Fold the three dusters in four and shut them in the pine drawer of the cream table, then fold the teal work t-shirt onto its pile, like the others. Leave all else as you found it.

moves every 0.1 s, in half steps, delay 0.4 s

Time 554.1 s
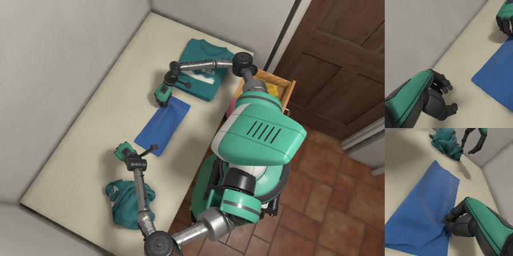C569 R469841413500600500439500421000t512545624i521550625m506554628r487547622l472549610e564792442 L431816336495600507567509426032t515477624i521430626m504430625r487429621l472427609e475748237

L515470476503508502500
L508486489500504500500
L502494497
hold
hold
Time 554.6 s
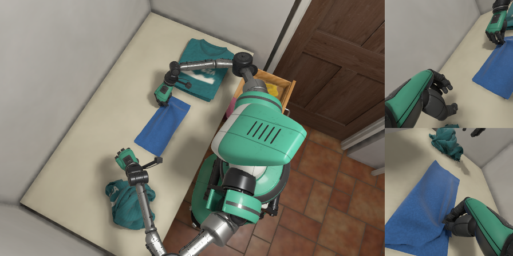C569 R469841413500600500439500421000t512545624i521550625m506554628r487547622l472549610e564792442 L436803325490599514557517419032t515477624i521430626m504430625r487429621l472427609e485749221

R500504500
R500506500
R500510500
R500510500
R500510500500502500500
R501508498
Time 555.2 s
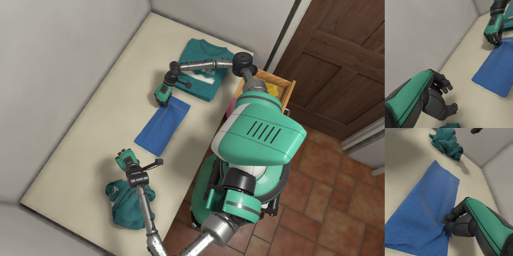C569 R469841413500600500439500421000t512545624i521550625m506554628r487547622l472549610e564792442 L437801324490599514555517418032t515477624i521430626m504430625r487429621l472427609e487749219

R501508498
hold
hold
hold
R501504498500500500500
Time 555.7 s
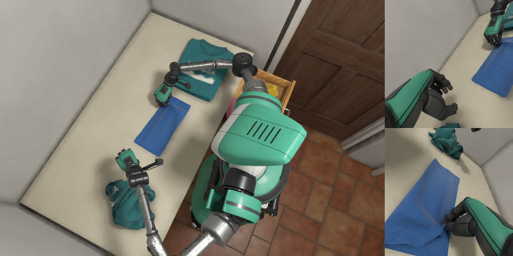C569 R468842413500600500438500422000t512545624i521550625m506554628r487547622l472549610e564792441 L437801324490599514555517418032t515477624i521430626m504430625r487429621l472427609e487749219

hold
R500502500
hold
hold
R501502498
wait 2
Rt508536480i498481490
R502502501t506523489i499491495m499493495r499507501l499506501
R504502505t503495499i500510500m498510498r499517501l498517501
R504502505t503477501i499521500m499517499r500526500l499525500
R504502505t504471501i499519500m500519498r500518500l502522499
R504500505t502476500i499518500r501509499
